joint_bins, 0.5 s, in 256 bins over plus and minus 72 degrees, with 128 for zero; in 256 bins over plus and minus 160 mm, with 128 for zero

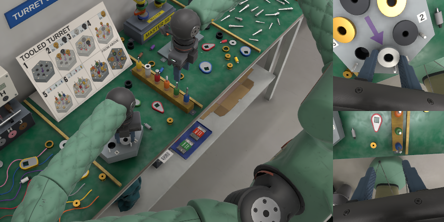R joints 111 29 -92 121 -71 88 -105, 561 27 230, 0 0 -100, 28 -96 0, 49. L joints 113 63 -115 133 94 -80 33, 565 276 74, 0 0 -100, -55 -83 0, 37. Torso joints 451. Base. Camera -23 643 1198, 42 -40 -82, -67 -74 2

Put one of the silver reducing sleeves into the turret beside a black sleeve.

128 128 128 128 128 128 128 113 127 128 128 128 127 129 128 0 128 128 128 128
